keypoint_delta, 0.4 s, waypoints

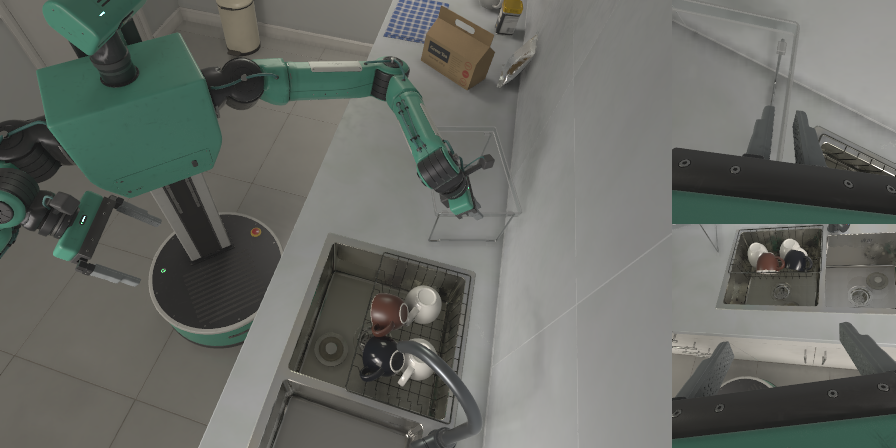R -336 641 358, 73 68 -4, -7 1 -100, 110. L 366 845 590, 64 77 0, 1 -1 -100, 20. Camera 1840, 1 84 54, 100 -1 0

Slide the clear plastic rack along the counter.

R500500500500500500500500500 L501503500500501510501500488
